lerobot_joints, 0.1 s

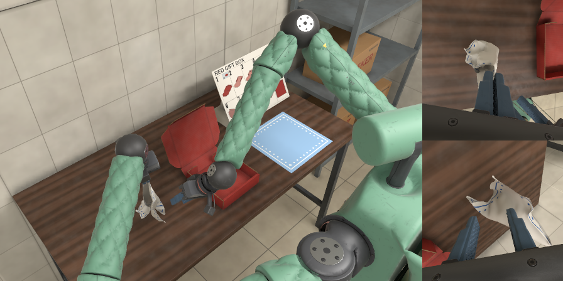R joints 128 -3 -117 119 -119 50 -24, 569 296 212, 55 37 -75, 10 86 50, 39. L joints 86 73 -69 122 97 -86 -148, 658 359 293, 22 -24 -94, -32 -93 16, 2. Torso joints 608. Base. Camera -81 777 1214, 53 -51 -68, -70 -72 0
{"right_j1.pos": 127.8, "right_j2.pos": -3.0, "right_j3.pos": -116.5, "right_j4.pos": 119.4, "right_j5.pos": -119.5, "right_j6.pos": 49.6, "right_j7.pos": -23.6, "right_grip.pos": 35, "left_j1.pos": 86.3, "left_j2.pos": 72.5, "left_j3.pos": -69.0, "left_j4.pos": 121.8, "left_j5.pos": 96.8, "left_j6.pos": -86.3, "left_j7.pos": -147.5, "left_grip.pos": 2, "t1.pos": 608.4, "forward.pos": 0.0, "left.pos": 0.0, "turn_left.pos": 0.0}

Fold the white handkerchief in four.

{"right_j1.pos": 129.6, "right_j2.pos": -6.8, "right_j3.pos": -118.0, "right_j4.pos": 117.7, "right_j5.pos": -117.8, "right_j6.pos": 49.9, "right_j7.pos": -30.2, "right_grip.pos": 35, "left_j1.pos": 86.4, "left_j2.pos": 72.5, "left_j3.pos": -69.0, "left_j4.pos": 121.8, "left_j5.pos": 96.9, "left_j6.pos": -86.3, "left_j7.pos": -147.5, "left_grip.pos": 4, "t1.pos": 608.3, "forward.pos": 0.0, "left.pos": 0.1, "turn_left.pos": 0.0}
